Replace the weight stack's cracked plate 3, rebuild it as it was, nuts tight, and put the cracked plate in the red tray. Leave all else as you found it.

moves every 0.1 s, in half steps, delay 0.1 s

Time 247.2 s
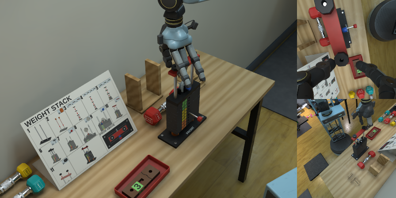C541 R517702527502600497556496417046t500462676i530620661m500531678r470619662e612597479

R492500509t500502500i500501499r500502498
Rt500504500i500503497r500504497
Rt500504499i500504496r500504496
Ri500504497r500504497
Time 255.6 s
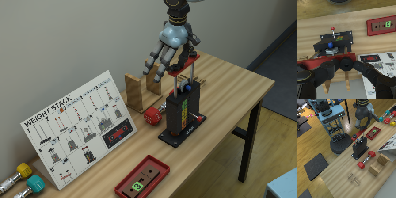C541 R516703529497600498413497451026t500474675i530612667m500524677r470612667e606593467

R500498500499588502500i500492505r500492505
R500498500500586500500i500493504
R501498496498588499500i500492504r500494504
R500498493500588500500
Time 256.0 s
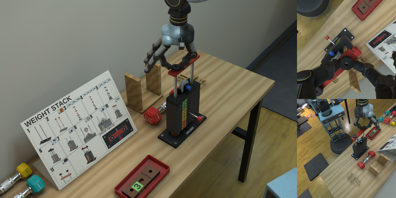C541 R516703530497600500400497505026t500474675i530604672m500524677r470605672e604592464

R501500498500570500500i500494503r500496502
R499498494499536502500i500494503r500500499
R497498493500512500500
Rr500498501
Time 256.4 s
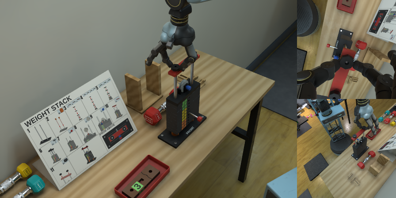C541 R516703530497600502411496544025t500475675i530596676m500523677r470601674e603591461

R493498488r500495502
hold
R495498489497514501500
R495498489497546501500r500498501
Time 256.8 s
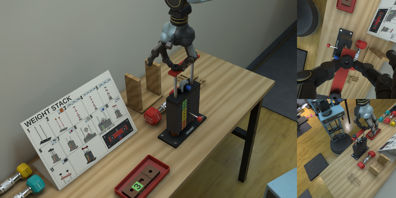C541 R516703530497600502412496548025t500475675i530595676m500523677r470596676e602591461

R495498489500556500500
R493498488500534500500
hold
hold
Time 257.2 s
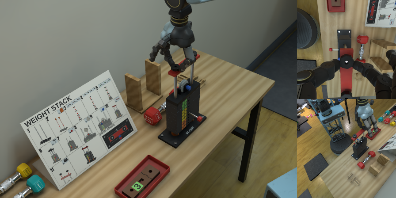C541 R517703530497600503427496569024t500475675i530595676m500523677r470595676e601591459

hold
Rt500516494m500475490
Rt500501500m500497500
Rt500499500m500500501
Rm500500499
Rt500500499m500500499
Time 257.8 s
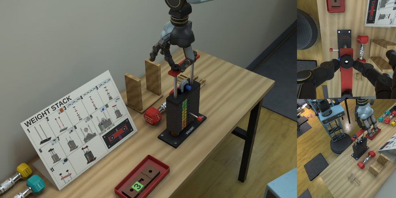C541 R517702530497600503428496569028t500473675i530595676m500525678r470595676e601591459

hold
Rt500498499m500501499
hold
Rt500498500
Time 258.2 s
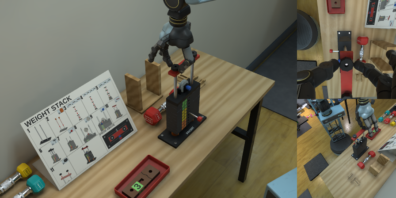C541 R516703529497600502428496569033t500471674i530595676m500527677r470595676e601591459

hold
Rt500501500
Rt500501500
R500500500
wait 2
R500478500t500497501i500510495m500503501r500510495
R503456495500494500500t500499501i500530480m500501501r500530481
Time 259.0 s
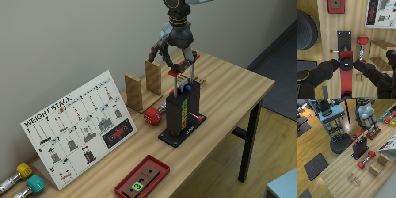C541 R516703529497600502428497569033t500471675i530595676m500527677r470595676e601591459

R511446476505474496500t500501500i500528482m500496499r500528482
R520454456509452494500t500507498i500514491m500486496r500513491
R529478442512438493500t500500501i500507494m500499500r500507494
R537508441514430493500t500499501m500504502
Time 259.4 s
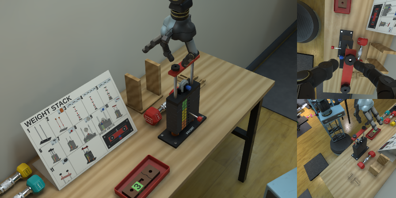C541 R518692523499600506413496549025t500473674i530622660m500521676r470620661e608586451

R544540445516428494500r500505496
R547562452517430497500m500504501r500504497
R548580467514436500500
R547592481512440501500
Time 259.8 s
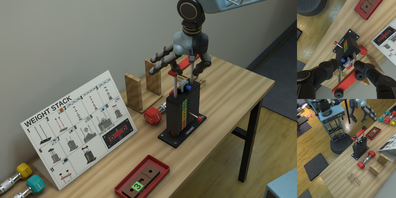C541 R527700513497599516400496503033t500471676i530624657m500527678r470624658e616583443

R541600493512446501500
R535600505511452502500
R534600513509456504500
R533602522508458506500
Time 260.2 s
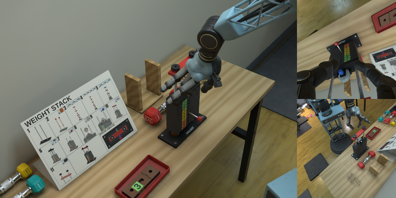C541 R536723511487597521409497458034t500471676i530625657m500528678r470624658e617583445

R530602527508462506500
R525600534507466504500
R522594536506468506500
R519586537506472506500
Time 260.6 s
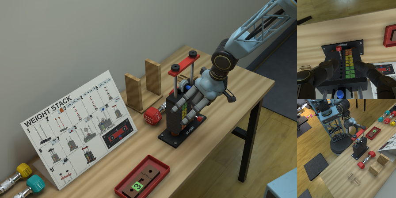C541 R541743516479595521423497437034t500471676i530625657m500528678r470624658e614587457

R517568533504478505500
R510548524503484502500
R506524513
R502508504
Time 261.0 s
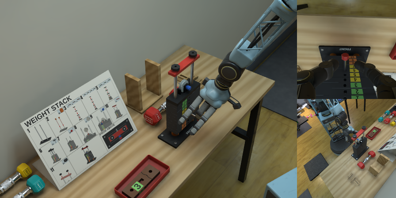C541 R545758523472594519436497423034t500471676i530625657m500528678r470624658e612594474

R500500500
hold
hold
hold
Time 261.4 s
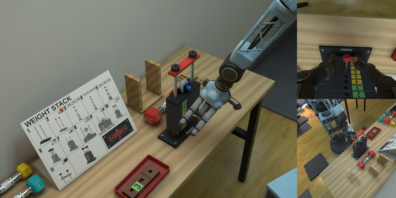C541 R545759523472594519436497423034t500471676i530625657m500528678r470624658e612594474

R496518502
R491536506t500501500m500498500
R488546507t500501500m500499500
R489540505t500504499i500498502m500493498r500499500
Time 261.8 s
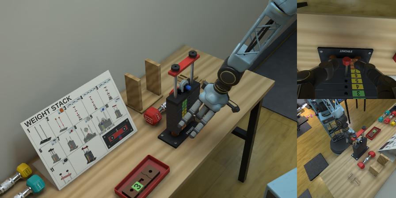C541 R543764524472594519436497423033t500471676i530625657m500527678r470624658e608596476

R496522502t500501500i500501500m500499500r500501499
R499506502t500501500m500498500
Rt500506499i500497503m500491498r500501499
Rt500500501i500499500m500500501r500503497
